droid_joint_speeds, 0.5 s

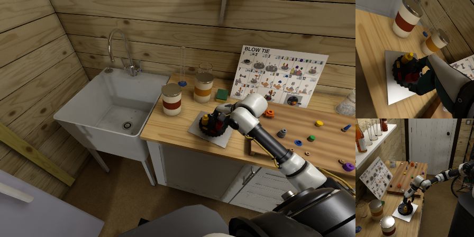R joints -4 48 119 37 -70 20, 430 -384 989, 0 -1 -100, 100 3 0, 36, tips 15 21 124, 24 72 125, 7 73 125, -10 41 63, -22 40 57. Torso joints 447. Base. Head -21 48. Camera 63 -34 1548, 62 -24 -75, -36 -93 0

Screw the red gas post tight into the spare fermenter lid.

[0.44, 0.10, -0.51, 1.32, -0.35, -2.01, 0.63, 0.000, 0.000, 0.000, 0.000, 0.000, 0.000, 0.000, 0.000, 0.000, 0.000, -0.002, 0.004, 0.001, -0.002, 0.005, 0.000, 0.000, 0.000, 0.000, 0.00, 0.00]
